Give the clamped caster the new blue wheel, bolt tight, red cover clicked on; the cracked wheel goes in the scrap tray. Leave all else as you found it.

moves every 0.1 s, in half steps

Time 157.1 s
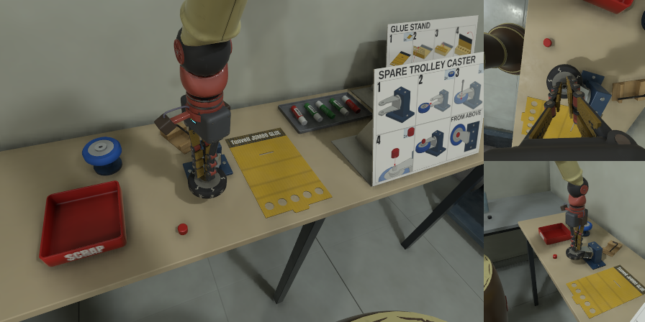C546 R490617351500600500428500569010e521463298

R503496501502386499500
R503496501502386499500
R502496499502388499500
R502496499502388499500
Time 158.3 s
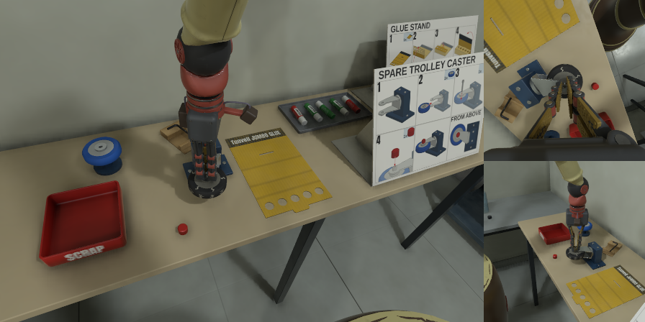C546 R490617352499600500502500400010e522463298

R501496497502390499500
R503496497502390499500
R503496497502388499500
R503496497502388499500
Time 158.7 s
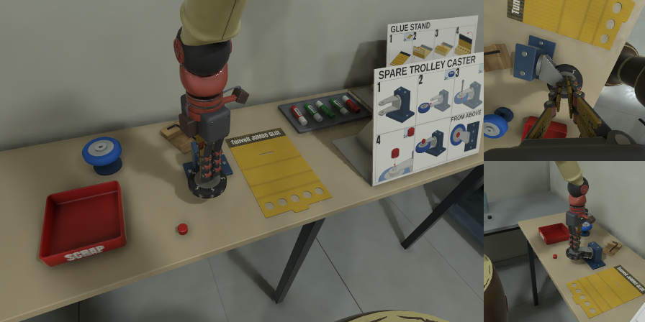C546 R490617352500600500572501431010e522463297

R503496497500390500500
R504496499500390500500
R504496499502390499500
R504496499502396499511
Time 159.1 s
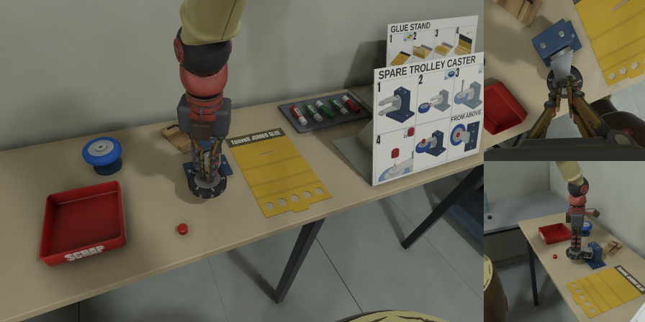C546 R490617352499600500600501501010e522463297

R504496499502432499500
hold
R504496499500496500500
hold
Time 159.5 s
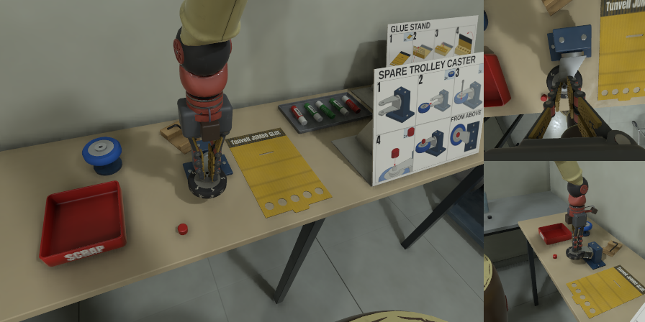C546 R490617351500600500595500531013e522463297

hold
hold
hold
hold
R502496499500544500500
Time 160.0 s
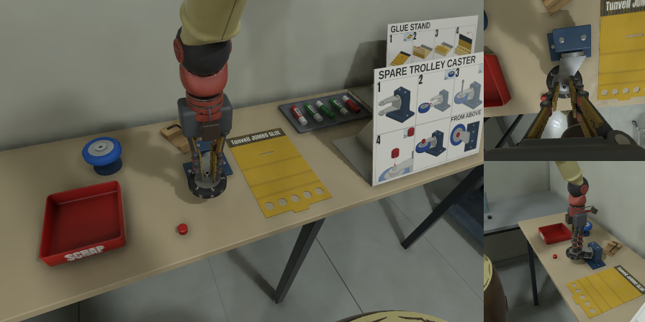C546 R490617351500600500595500531021e522463297

R504496499500588500500
R504496499500610500500
R501498497499610503500
R502498499499610503500
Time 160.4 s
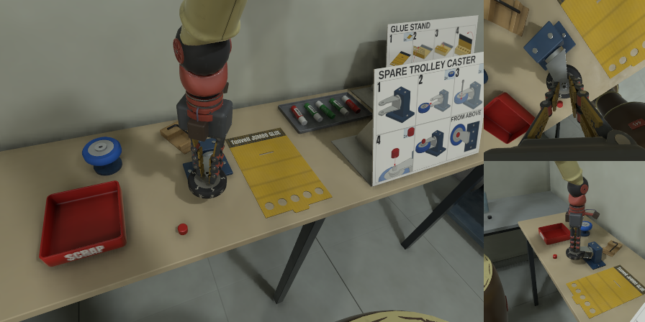C546 R490617351500600500593500464021e522463297

R502498499500610500500
R504496499500610500500
R501496497498610501500
R503496497498612501500
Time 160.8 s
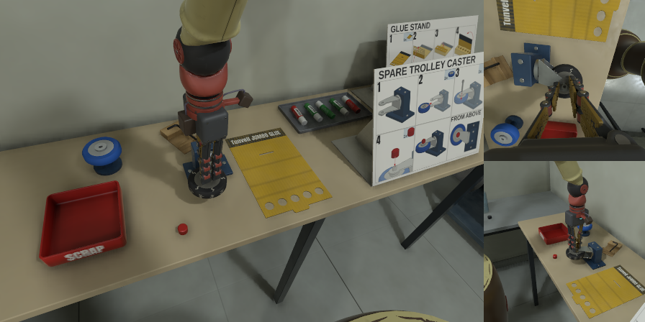C546 R490617352500600501550501414021e522463297

R504498499498612501500
R504498499500610500500
R502498499500610500500
R501496497500610500500
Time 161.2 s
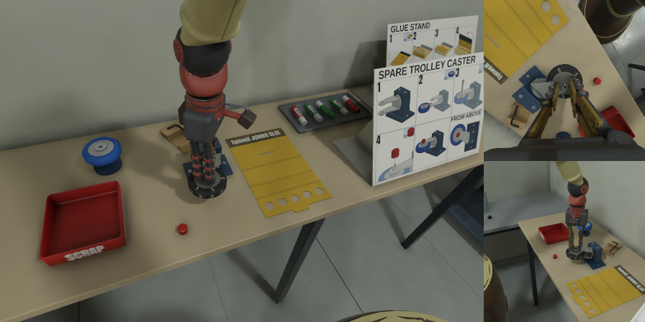C546 R490617352500600500475500403021e522463297

R502496499501612502500
R502496499501612502500
R502496499499610503500
R502498499498610501500
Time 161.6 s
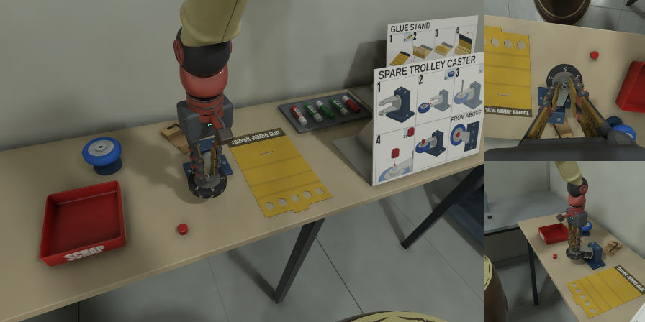C546 R490617351500600501409500458021e522463297

R502498499498610501500
R503498497498612501500
R503498497498612501500
R503498497500610500500
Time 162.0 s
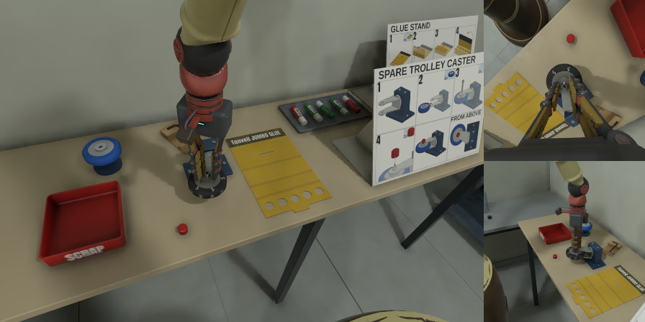C546 R490617352500600500406500535021e522464297

R501498497500610500500
R504498499501610502500
R502498499501612502500
R504498499500612500500
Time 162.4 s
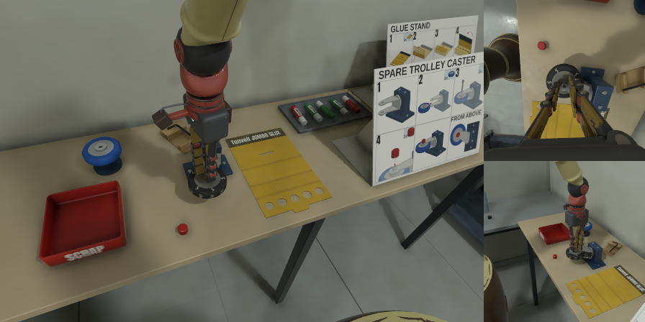C546 R490617352500600500457500591021e522464297

R501498497498610501500
R501498497501610502500
R502498499501610502500
R504498499500612500500
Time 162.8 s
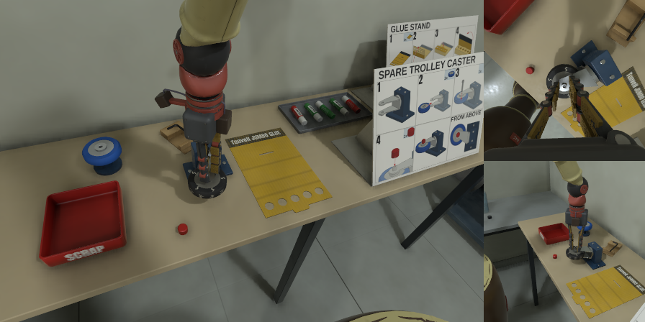C546 R490617351500600500533500594021e522464297

R502498499498604501479
R502498499501568502500
R502498499501528502500
hold
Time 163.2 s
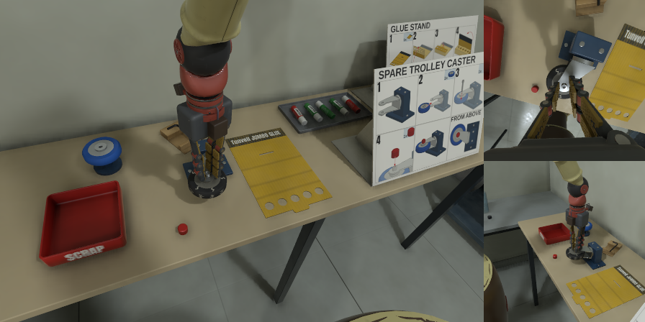C546 R490617352499600501575500567021e522464297

hold
hold
hold
hold
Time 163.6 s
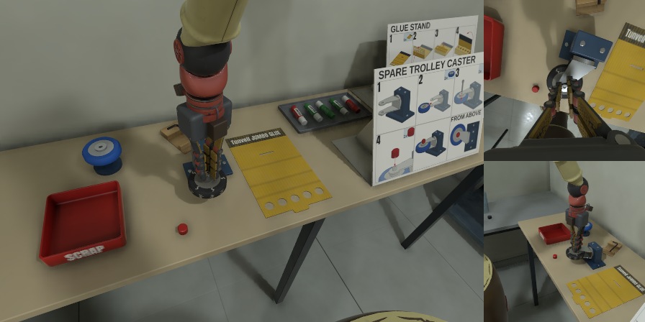C546 R490617351499600500575500567011e522464297

hold
R504496499502454499500
R504496499502406499500
R504496499502382499500
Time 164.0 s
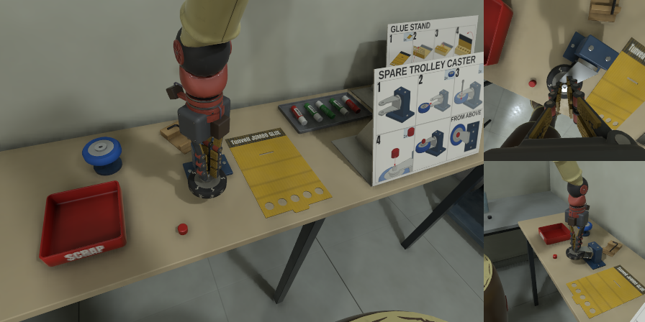C546 R490617351499600500551500586010e522464296

R504496501502380499500
R504496501502380499500
R503496501501380497500
R503496501501380497500
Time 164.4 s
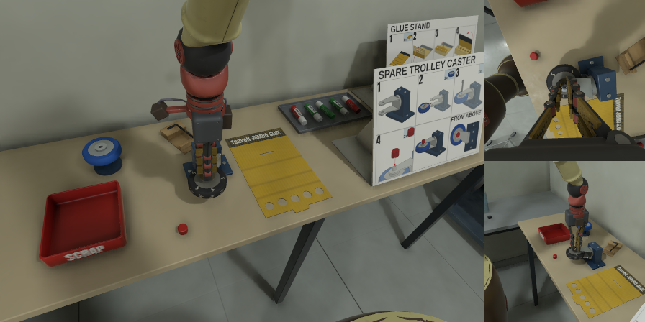C546 R490617351500600500471500596010e522464296

R503496501502380499500
R503496501500380500500
R503496501502378499500
R502496499502378499500
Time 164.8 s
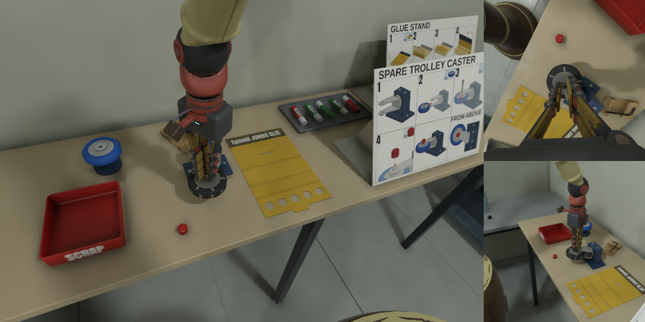C546 R490617351500600500410500543010e522464296

R502496499502380499500
R502496499502380499500
R502496499502382499500
R502496499502382499500
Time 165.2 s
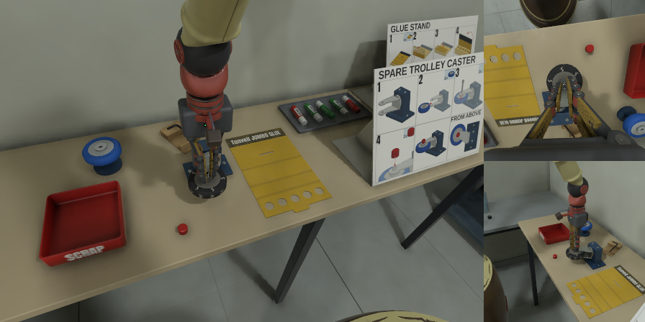C546 R490617351500600500408500461010e522464296

R502496499500382500500
R502496499500380500500
R502496499502380499500
R501496497502382499500
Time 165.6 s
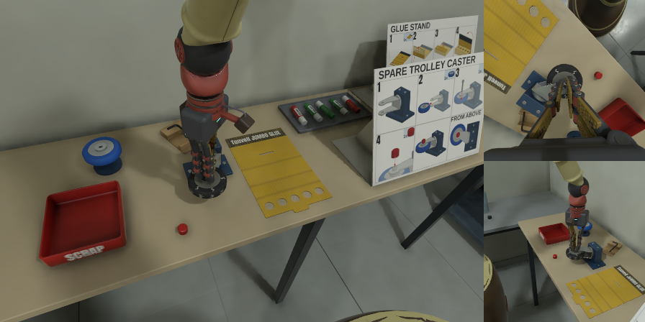C546 R490617352499600500468500405010e523464296

R501496497502382499500
R501496497502382499500
R503496497502380499500
R503496497502380499500
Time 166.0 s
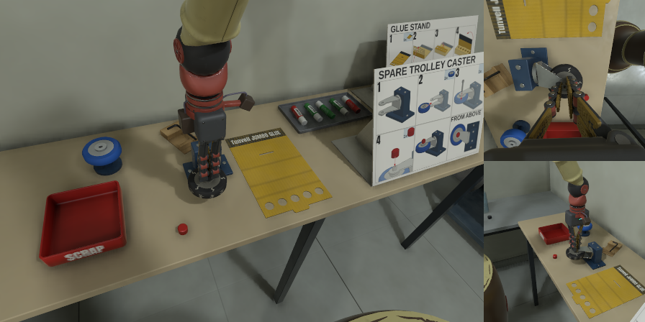C546 R490617352500600500549500413010e523464296

R504496499502382499500
R504496499502382499500
R504496499502382499500
R504496499502380499500
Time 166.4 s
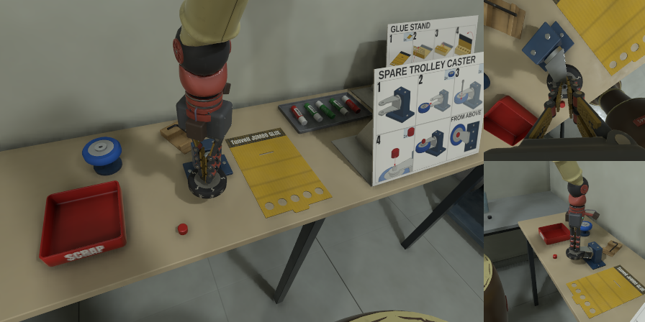C546 R490617352500600500597500478010e523464296

R504496499502388499511
R504496499500428500500
R504496499500472500500
hold
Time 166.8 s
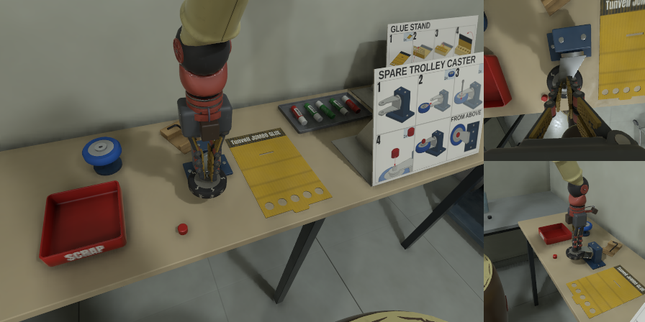C546 R490617351500600500595500530010e523465296

hold
hold
hold
hold
hold
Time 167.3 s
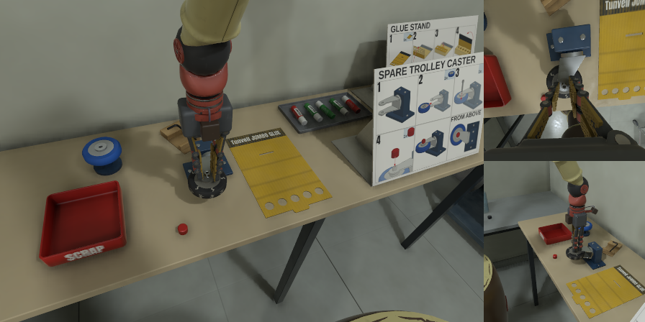C546 R490617351500600500595500530021e523465296

R502496499500546500500
R502496499500592500500
R502498499501616502500
R504498499501618502500
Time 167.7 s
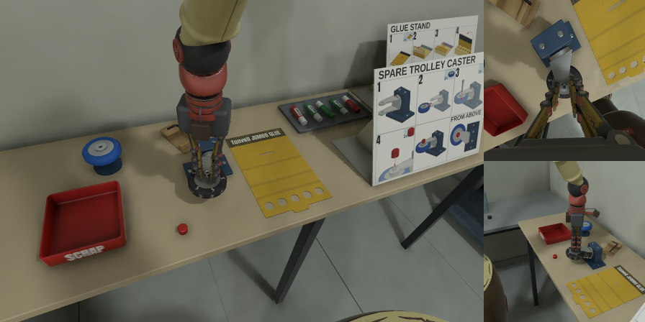C546 R490617352500600500599500490021e523465296

R503496497498620501500
R503496497498620501500
R502498499500618500500
R502498499500618500500
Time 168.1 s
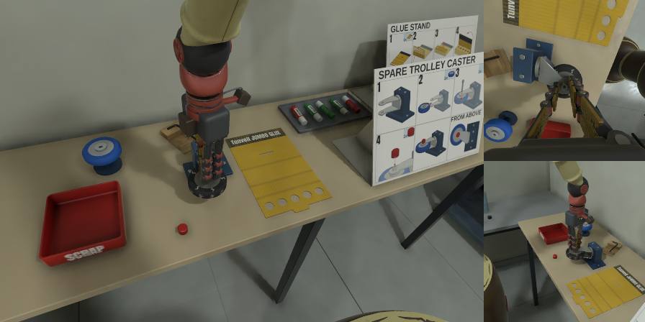C546 R490617352500600500550500413021e523465295

R502496499499618503500
R502498499499618503500
R504498499498618501500
R504498499500618500500
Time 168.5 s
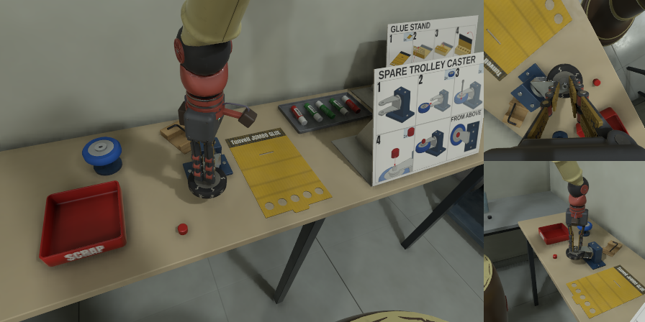C546 R490617352500600500470500405021e523465296

R501498497500618500500
R501496497498620501500
R502496499499620503500
R503498501498618501500
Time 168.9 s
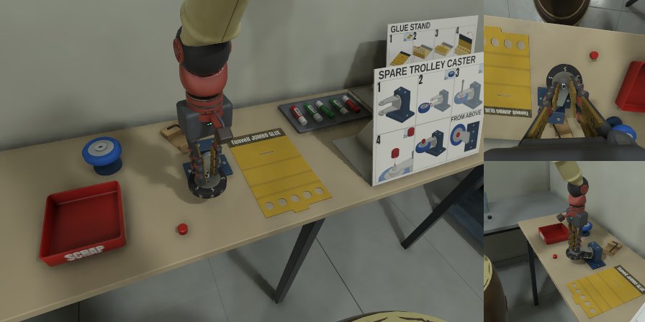C546 R490617351500600500414500450021e523465295

R504498499500618500500
R503498497500618500500
R502498495501618502500
R501498497499618503500
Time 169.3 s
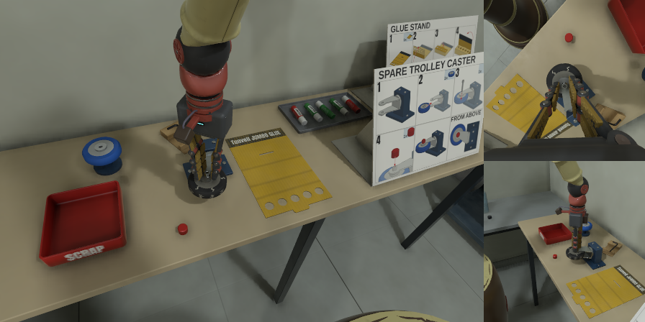C546 R490617352500600500408500540021e523465295

R501498497499618503500
R502498499498620501500
R501498497500620500500
R501498497500618500500
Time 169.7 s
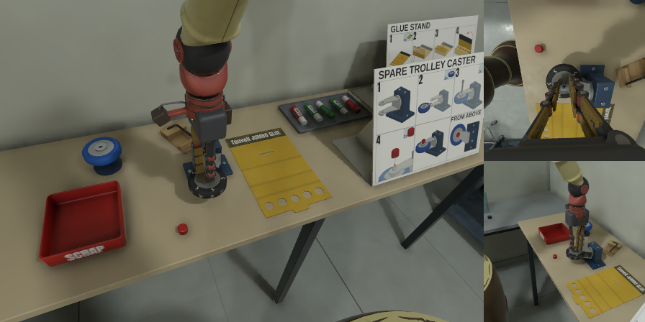C546 R490617352500600500468500595021e523465295

R501498497501618502500
R502498499501618502500
R502498499499618503500
R504498499499612503479
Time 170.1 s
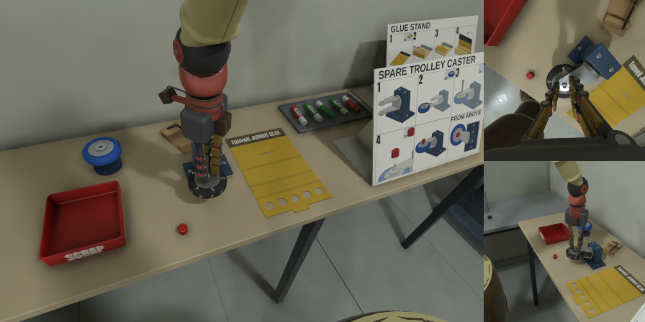C546 R490617351500600500539500592021e523465295

R504498499500574500500
hold
R503498497500504500500
hold
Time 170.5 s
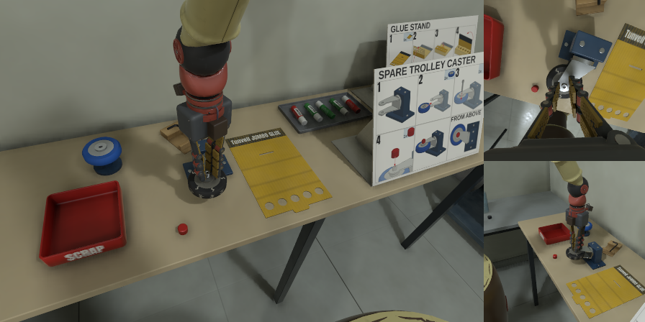C546 R490617351500600500574500567018e523465295

hold
hold
hold
hold
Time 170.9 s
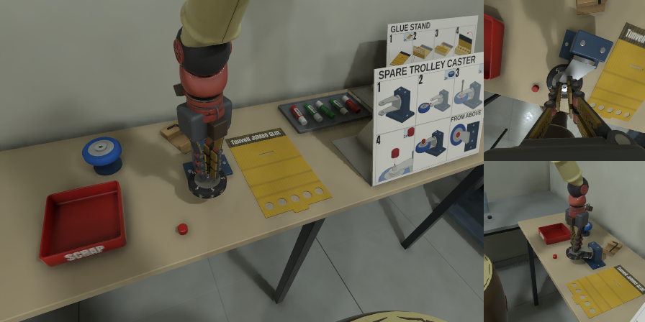C546 R490617351500600500574500567010e523465295

R503496501502454499500
R503496501502406499500
R503496501502382499500
R503496501502380499500
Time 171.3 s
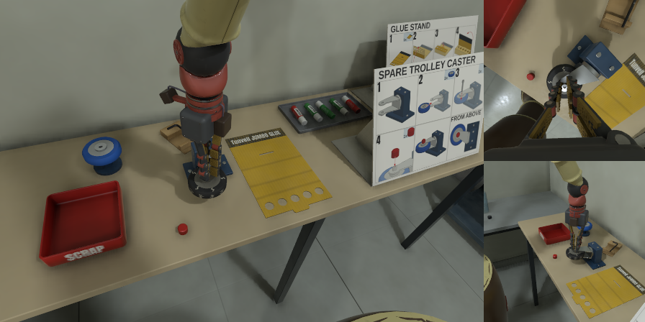C546 R490617351500600500532500595010e523465295

R503496501502380499500
R503496501502380499500
R503496501502380499500
R502496499502380499500
